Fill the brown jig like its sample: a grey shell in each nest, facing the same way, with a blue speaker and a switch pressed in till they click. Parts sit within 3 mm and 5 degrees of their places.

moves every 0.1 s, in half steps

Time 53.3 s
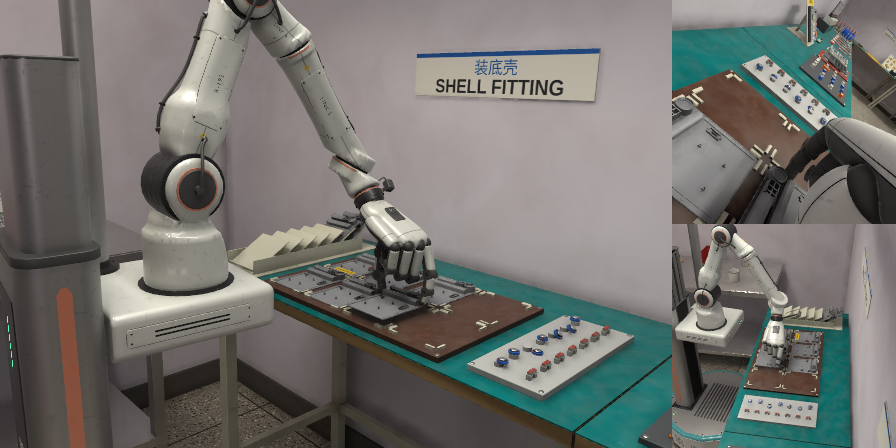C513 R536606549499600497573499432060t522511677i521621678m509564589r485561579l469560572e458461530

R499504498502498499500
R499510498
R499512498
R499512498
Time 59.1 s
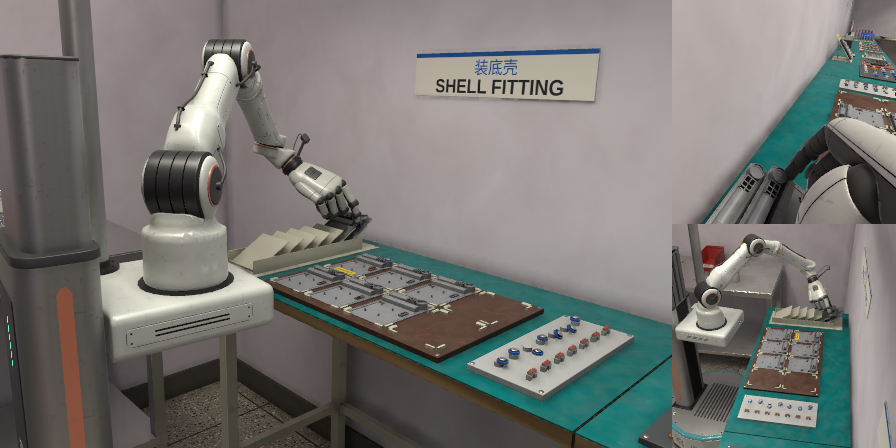C513 R506593674536587534574495432059t521511677i521620678m509561595r486558585l470558576e443490581

R551450541
R556444547m500501496r500501496l500501497
R548444540
R535440518
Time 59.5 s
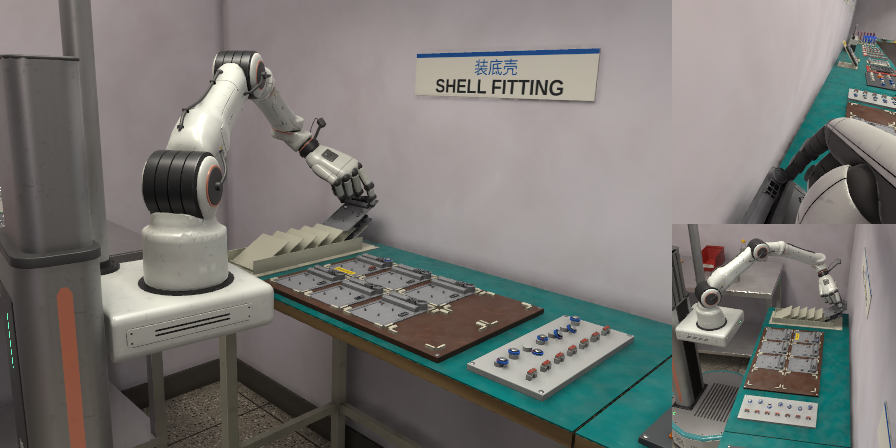C513 R517581683536587534574496432059t521510677i521620678m509562590r486559581l469559573e448496584

R521446488500500500500m500502498r499502498l500501499
R525468454498500501500
R537494428497500505500
R547508412495500507500
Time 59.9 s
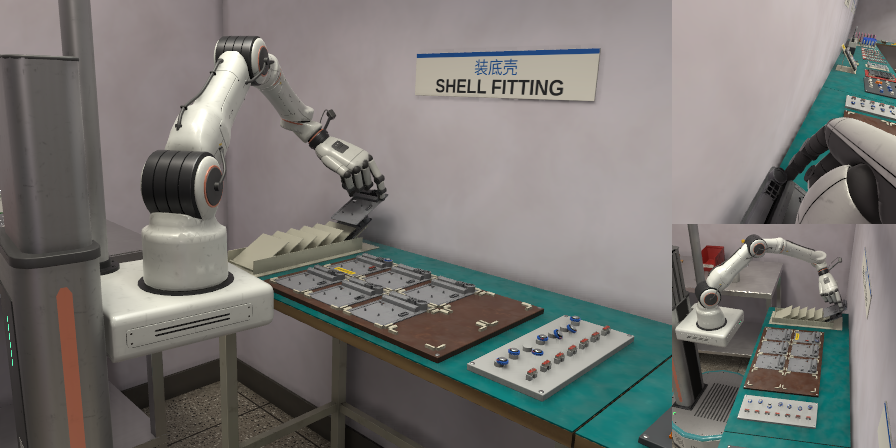C513 R524577673533589532574496433060t521510677i521620678m509564589r486560579l469560572e450489578

R551510404494500508500
R550510403491500508500
R551510401491502508500
R551508404491502508500
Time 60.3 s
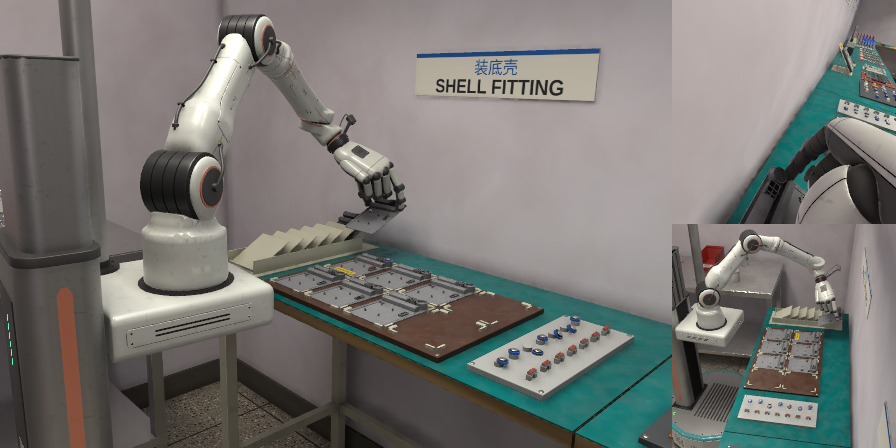C513 R535580652528592527574497433060t521510677i521620678m509564589r486560579l469560572e455479568

R553510403492502509500
R551508404492500509500
R551510404491500508500
R551510404492502506500
